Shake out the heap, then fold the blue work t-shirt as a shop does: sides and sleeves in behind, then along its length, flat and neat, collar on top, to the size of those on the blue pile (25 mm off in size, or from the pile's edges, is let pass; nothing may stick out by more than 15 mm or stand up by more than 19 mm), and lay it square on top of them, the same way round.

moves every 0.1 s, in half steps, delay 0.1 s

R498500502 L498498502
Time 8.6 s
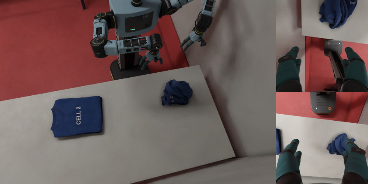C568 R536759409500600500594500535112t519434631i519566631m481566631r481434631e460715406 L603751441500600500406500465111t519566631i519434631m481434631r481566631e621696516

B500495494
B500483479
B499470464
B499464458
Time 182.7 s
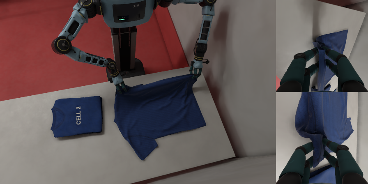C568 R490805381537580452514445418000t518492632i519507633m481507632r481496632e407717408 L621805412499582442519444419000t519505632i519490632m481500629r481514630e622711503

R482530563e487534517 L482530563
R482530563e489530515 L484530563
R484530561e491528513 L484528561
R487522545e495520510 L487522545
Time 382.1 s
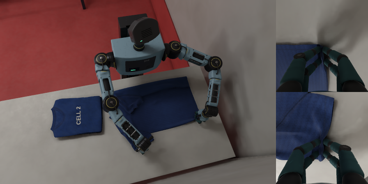C568 R524834286498600502565503424003t519489630i519509631m481509631r481484630e474763340 L632834340499600505524506403001t518507632i519490632m481493632r481512631e638759411

Rt500513495i500481490m500482490r500519492 Lt500484492i500524488m500521488r500478490
R498504502t500521489i500470480m500471480r500531483 L498502502t501476486i500535478m500532477r500467480
Rt500523487i500467477m500471479r500532481 Lt501474483i500538473m500535473r500464476
hold
Lm500535473
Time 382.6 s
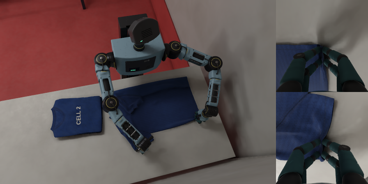C568 R524834286498600503565503424000t519491630i519507630m481504629r481488629e474763340 L632834340499600505524505403000t518506631i519491632m481495631r481511631e638759411

hold
L498502500
hold
hold
hold
hold
hold
hold
hold
hold
hold
hold
hold
hold
hold
hold
hold
Ri500468477
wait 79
R498494502498502500500 L498500502
R496484504496504498500 L498498502
R496476506496506498500 L498496502
R495470510496508496500 L498494502
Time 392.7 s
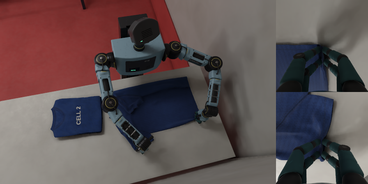C568 R524833286498600502565502424000t519491630i519507630m481504629r481488629e473763339 L632834340499600505524506403000t518506631i519490632m481495631r481511631e638759411

R493466516496512498500 L498492502
R493464520498518498500 L498492502
R492464526500522498500 L498492502
R490466527500524498500 L498492502
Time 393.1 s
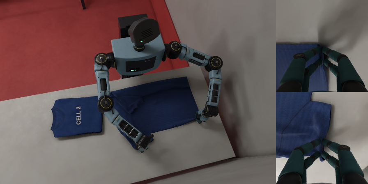C568 R523828288500600500559500419000t519491630i519507630m481504629r481488629e467760338 L632833340499600505524506403000t518506631i519490632m481495631r481511631e638759411

R490470531500526498500 L498492502498500500500
R490472533498530500500 L498492504496500498500
R490478537498532500500 L498492504494500498500
R488480537498532498500 L498492504492500497500
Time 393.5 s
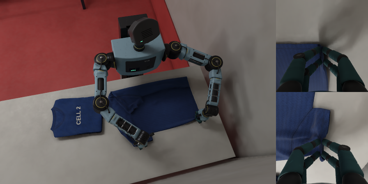C568 R522823292500600499547499411000t519491630i519507630m481504629r481488629e461757337 L632832340499600504524504403000t518506631i519490632m481495631r481511631e638759412

R487482539498532498500
R487484541496532498500e468482502 L498494504494500498500e502500502
R487486543496532498500 L498492504494500498500
R487488547496534500500 L498492506494500500500
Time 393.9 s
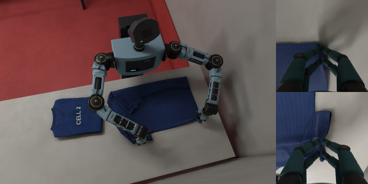C568 R521821298501600496530496405000t519491630i519507630m481504629r481488629e454754337 L632831340500600501524501403000t518506631i519490632m481495631r481511631e639758414

R487490549496534500500 L498490506494500500500
R485492551496536500500 L496490506
R485494551494536498500 L496490506496500500500
R485494551494536498500 L496490506496500498500
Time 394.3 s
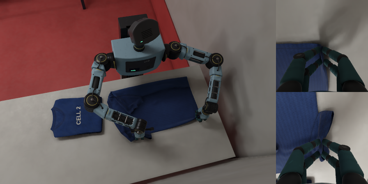C568 R519819306500600493512493401000t519491630i519507630m481504629r481488629e449752338 L632830341500600498524498403000t518506631i519490632m481495631r481511631e640758416

R487496551494530500500 L498490506496500498500
R487498551496524500500 L497490508496500498500
R487500551496520502500 L497492508494500500500
R487500549496518502500 L495492510
